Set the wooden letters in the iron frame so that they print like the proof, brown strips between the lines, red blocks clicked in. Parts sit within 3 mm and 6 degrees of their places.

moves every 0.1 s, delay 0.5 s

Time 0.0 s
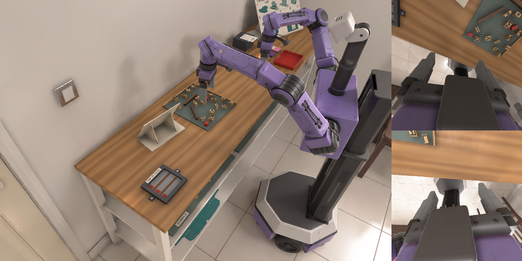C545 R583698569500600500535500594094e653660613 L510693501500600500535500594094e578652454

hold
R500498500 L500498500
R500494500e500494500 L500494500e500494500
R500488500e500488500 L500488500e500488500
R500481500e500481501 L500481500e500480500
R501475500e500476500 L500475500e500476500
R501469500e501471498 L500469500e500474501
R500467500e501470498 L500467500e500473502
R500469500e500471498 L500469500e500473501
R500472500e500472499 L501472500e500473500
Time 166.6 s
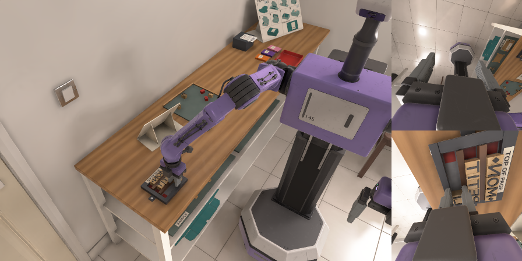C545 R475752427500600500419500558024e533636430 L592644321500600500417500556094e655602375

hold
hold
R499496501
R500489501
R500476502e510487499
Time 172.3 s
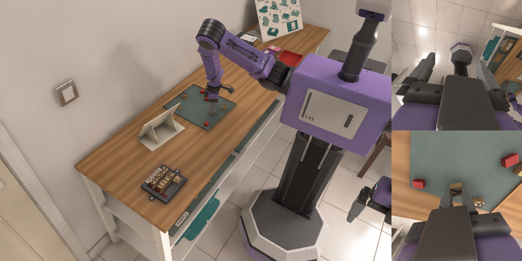C545 R520746539500600500509500600024e512620493 L592643321500600500417500556094e655603375

R464500427499539500500e518499446
R465499426499540500500e520502446
R466500425499540500500e522506447
R467500424499540501500e524509449
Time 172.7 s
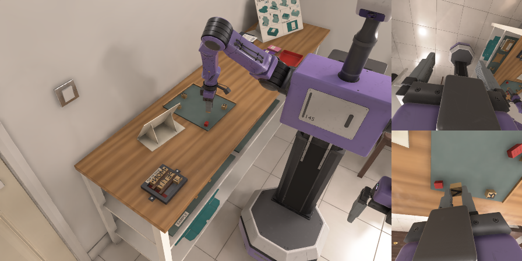C545 R513739528500600501530499595024e516615481 L593643321500600500417500556094e655603375

R468500423499540501500e525511452
R469500422499540501500e525514456
R471499422499540500500e525516460
R473499422499540500500e524518464
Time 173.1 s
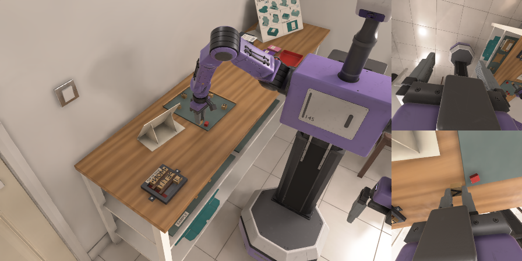C545 R501739504500600501568499573024e521614462 L592644321500600500417500556094e655603375

R474499422499541500500e522520467
R475500422499541500500e519522471
R476500422499540501500
R478502423500539501500
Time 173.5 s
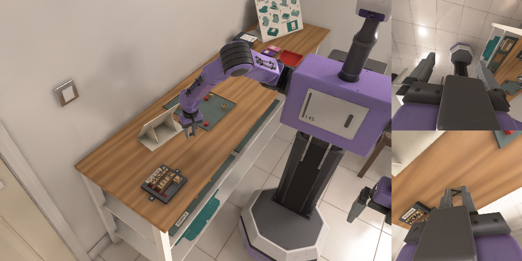C545 R490739479500600501594500535024e530618445 L592643321500600500417500556094e655603375

R482509432500534501500
R486516443499529500500
R490515461499520500500
R493509477499512500500
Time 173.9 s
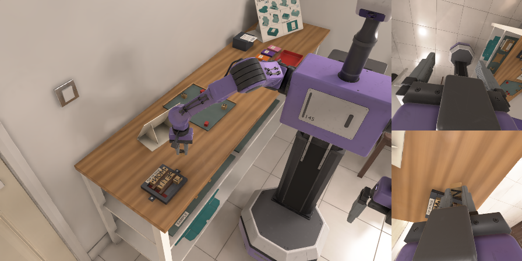C545 R482739453500600500599500490024e537625433 L592643321500600500417500556094e655603375

R496503490499506501500
hold
hold
R500500500500500500500
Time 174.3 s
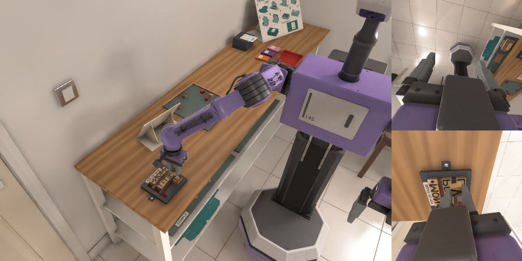C545 R475741430500600501587500451024e540633427 L593644321500600500417500556094e655603375

R500500500e502503498
hold
hold
hold
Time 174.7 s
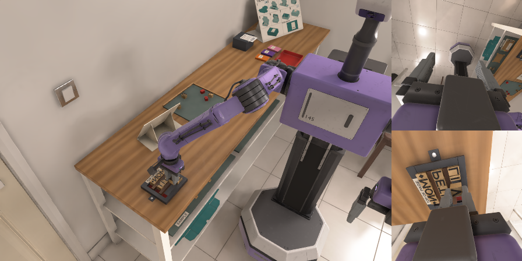C545 R474744424500600500582500442024e539637426 L592643321500600500417500556094e655603375

hold
R501503501
R501506501
R501510501
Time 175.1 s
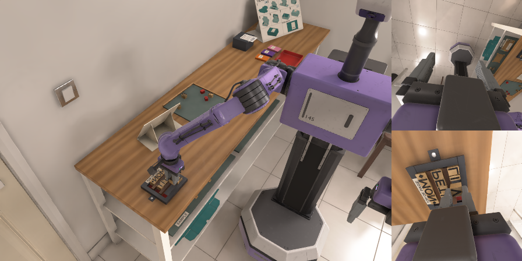C545 R474744424500600500582500442024e540637425 L592644321500600500417500556094e655603375

R500512500
R500510500
R500507500
hold
